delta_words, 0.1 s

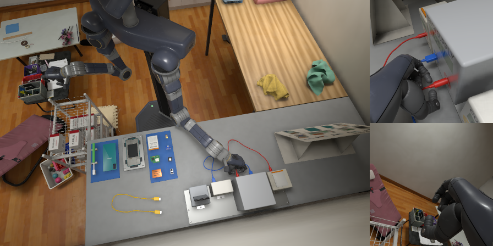R -767 970 698, -50 86 3, -86 -50 6, 17, tips 17 25 106, 17 69 108, 7 43 74, -10 40 66, -21 39 60. L 260 1114 211, 9 90 -44, -98 0 -20, 7, tips 17 -31 107, 18 -61 108, 7 -44 64, -10 -43 56, -22 -42 51. Base. Camera 1157, -1 91 41, 100 1 0

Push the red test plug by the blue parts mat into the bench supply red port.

R away 1 tipaway 0 open 1t500500501i500500500m500500500r500500499l500500500 L left 1 away 7 ccw 2 open 3t500500500i499497499m500500505r500501505l500501503
